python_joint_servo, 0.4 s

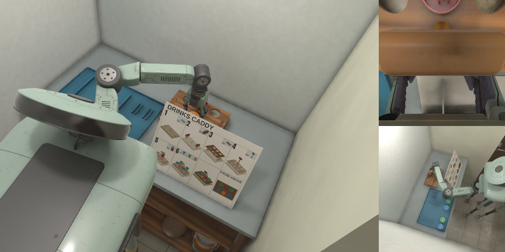R joints -30 106 88 96 74 90 -57, 717 -180 102, 0 0 -100, -17 -99 0, 72. Torso joints 618. Base. Camera -225 -311 1219, 61 9 -79, 30 -94 13
arm.servo_j([-0.515, 1.853, 1.539, 1.682, 1.290, 1.566, -0.999])
arm.gripper.move(0.072)
torso.move(0.618)
base.move(0.000, 0.000, 0.000)

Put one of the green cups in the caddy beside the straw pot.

arm.servo_j([-0.653, 1.889, 1.449, 1.720, 1.234, 1.637, -0.824])
arm.gripper.move(0.079)
